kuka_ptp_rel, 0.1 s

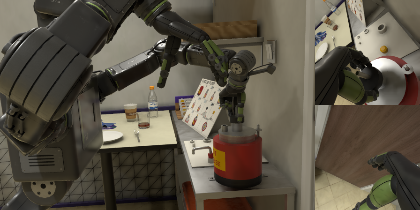R joints 128 55 -75 116 -83 104 -118, 379 -211 424, 0 0 -100, 100 0 0, 96, tips 15 -12 123, 21 106 124, 4 106 125, -13 107 122, -28 104 102. L joints 115 23 -120 71 94 -108 137, 552 256 229, 0 -1 -100, 16 -99 1, 47, tips 14 -15 125, 24 -77 126, 7 -77 126, -10 -40 66, -22 -39 59. Torso joints 340. Base. Camera 355 -837 501, -7 98 -19, 100 6 -6

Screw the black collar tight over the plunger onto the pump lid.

L: PTP_REL {A1 0.00, A2 -0.02, A3 0.03, A4 -0.01, A5 -0.07, A6 -0.02, A7 -0.08}
L: GRIP(31.8)
L: SET_thumb({thumb_x 0.8, thumb_y -4.5, thumb_z -0.9})
L: SET_middle({middle_x 0.1, middle_y 2.0, middle_z -1.2})
L: SET_little({little_x 0.1, little_y -0.2, little_z -1.1})
